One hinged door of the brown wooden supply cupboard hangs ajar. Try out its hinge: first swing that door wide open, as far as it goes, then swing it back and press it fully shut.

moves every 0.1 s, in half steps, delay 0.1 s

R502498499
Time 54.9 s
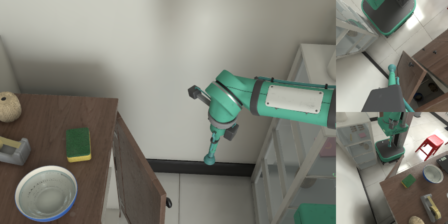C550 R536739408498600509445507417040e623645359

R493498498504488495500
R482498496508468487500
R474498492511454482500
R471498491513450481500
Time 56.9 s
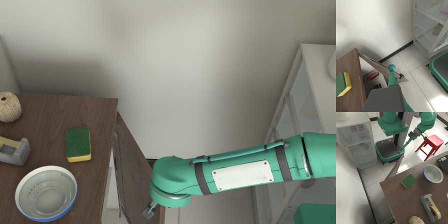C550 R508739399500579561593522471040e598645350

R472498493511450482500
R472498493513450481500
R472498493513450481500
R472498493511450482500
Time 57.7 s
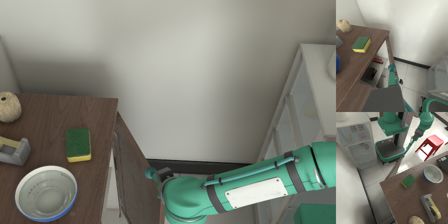C550 R494739396474571566589491546040e602643347

R475496493511452482500
R475498493511454482500
R481498494509466489500
hold
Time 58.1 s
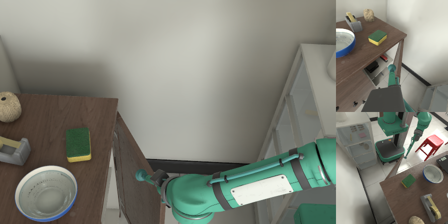C550 R489739394461570560565475571040e604641348

R500496500500498500500
hold
hold
R503514500
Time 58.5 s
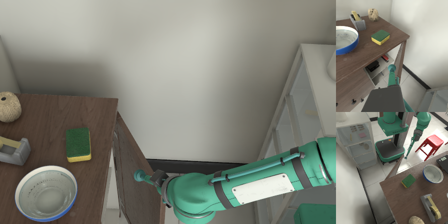C550 R488739394460570559563474573040e604640348

R503540500
R503562500
R504572502500498500500
R515564507
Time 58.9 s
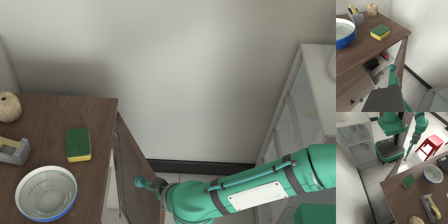C550 R488749394460570559563474573040e602644348

R531542515498498501500
R545520521497494500500
R557506528497492500500
R570500538496490498500
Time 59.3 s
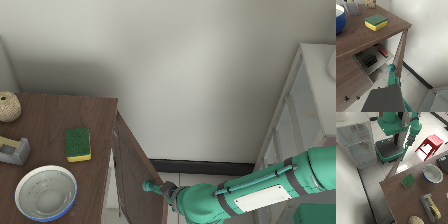C550 R495757397458571557560474576040e604647350

R576496546495488496500
R578498557496488495500
R581498567496486495500
R580498575495486494500
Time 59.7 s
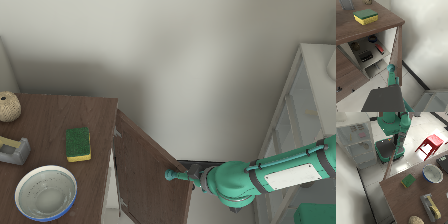C550 R511757408454573551552476582040e618642353

R573498580495486494500
R565498586496486495500
R559498591499488498500
R551498597501492502500
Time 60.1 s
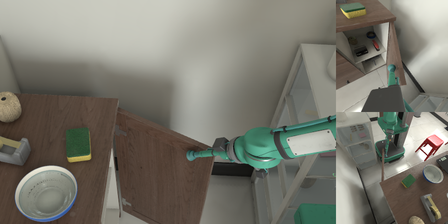C550 R527757426451576542541478588040e627635357

R544500601504494502500
R537498604505496504500
R525498603506496505500
R516496597506496505500
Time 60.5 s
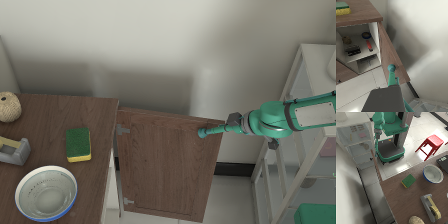C550 R536757448446574541537477590040e626634366

R510496589506496505500
R503496579504496505500e491522541
R501498569504498505500
R496498560504498505500
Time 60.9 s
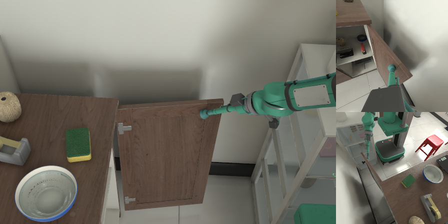C550 R537757467442571541534476591040e624638377

R495496548
R497496540
R495496531503500500500
R497498520
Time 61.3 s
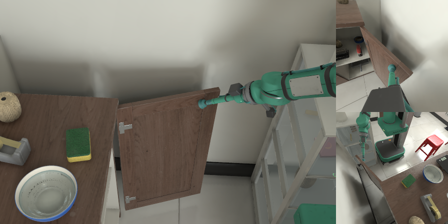C550 R536757477441569541534476591040e621641384

R501496512501500502500
hold
R501496504
hold
R502490499
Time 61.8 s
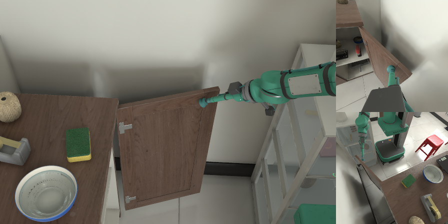C550 R536757478440569541533475591040e621642385

R505472486501498502500
R507448475501496502500
R506424478501494502500
R500414497500492503500
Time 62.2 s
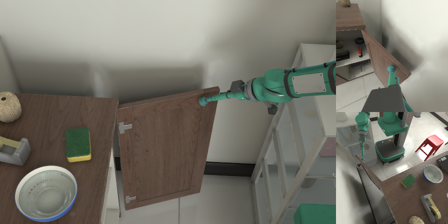C550 R537752476439568541533475591040e623638382

R490434537500492503500
R480464571498494504500e482502550
R477492584495498506500e477526564
R478512578493502508500e475536568
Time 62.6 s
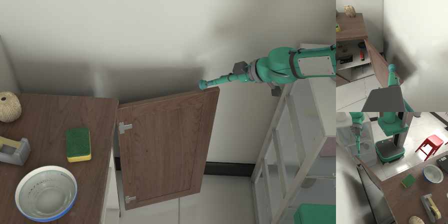C550 R535738483436567537528475593040e623631386

R483538562491506509500
R489560543491506509500
R497570520491504509500
R503564500493504508500
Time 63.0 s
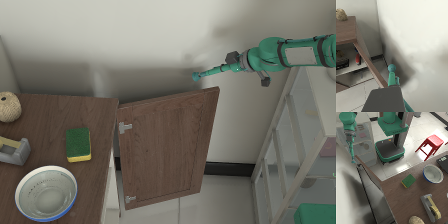C550 R531747496433566534532484593040e618640400

R510542476496502505500
R514520455498500501500
R519504441497500500500
R521502430494498499500
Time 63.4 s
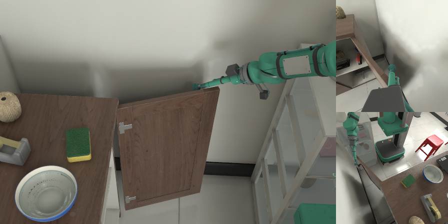C550 R533757491431565532533489594040e619644399

R522502415494496499500
R520498401494496499500
R514498393493496498500
R505498392493494498500
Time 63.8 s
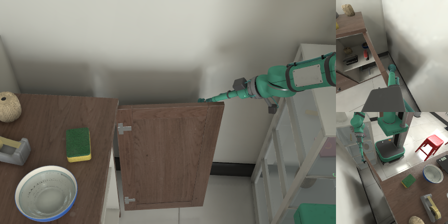C550 R536757474431567529532492594040e622639391

R497500391493494498500
R488500392492494496500
R479500394490494497500
R472500397490494497500
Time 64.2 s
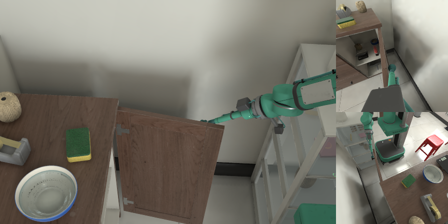C550 R536758451432570524529495596040e624633379

R464500400492494496500
R456500403492494496500
R449500406492496499500
R441498412494498502500
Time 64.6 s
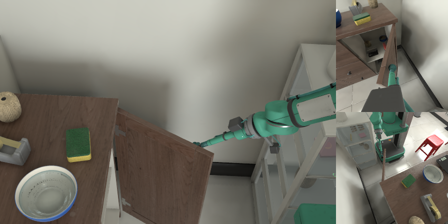C550 R528758429434573517525500597040e623630370

R434500417494500505500
R428500421495502506500
R421500429495502506500
R417498434495502506500
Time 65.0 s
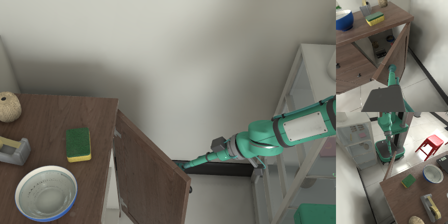C550 R513758410432572515526505596040e620632364

R412500443493502508500
R409498450493502508500
R409500460495504506500
R412498468496502505500
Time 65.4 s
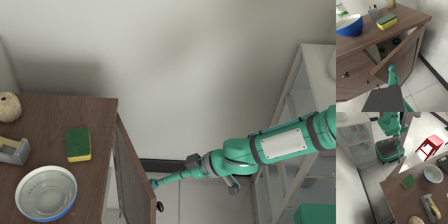C550 R491759396429569513528510595040e609640361

R421498476496502505500
R427498484495502506500
R436498490496502505500
R444498494498502504500
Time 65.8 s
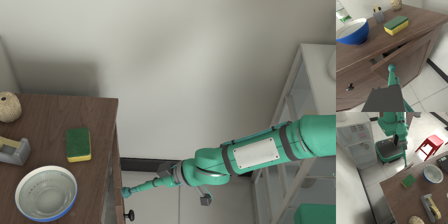C550 R476759392428568513530514594040e600644361

R453496497498500504500
R463496500498500504500
R471496501
R480496500
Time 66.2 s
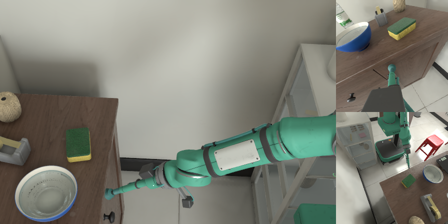C550 R465759391427567512530516594040e593647362

R487494499
R493494500
hold
hold
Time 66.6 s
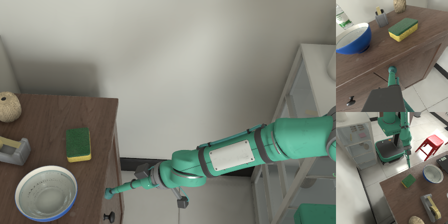C550 R462760391426566512530516594040e591647362

R519486499
R543476498
R566464499
R578454498
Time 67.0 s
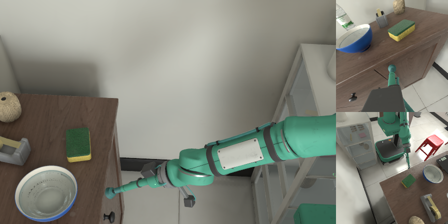C550 R468757390426566512530516594040e595645362

R580444498
R573440499
R558450498
R540466498
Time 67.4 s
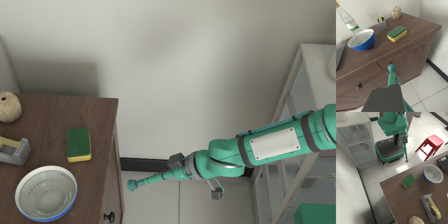C550 R484745390426566512530516594040e609633359

R522482499
hold
hold
hold
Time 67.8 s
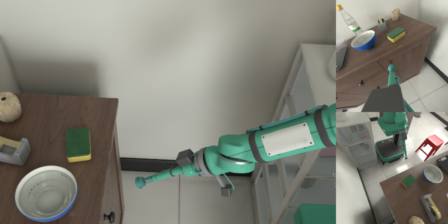C550 R488742390426566512530516594040e614628358

R503498500
hold
hold
hold
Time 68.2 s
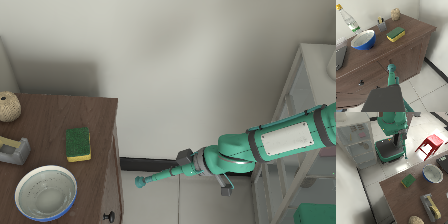C550 R488742390426566512530516594040e614628358

hold
hold
hold
hold
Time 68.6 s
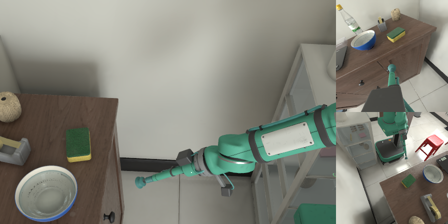C550 R488742390426566512530516594040e614628358

done
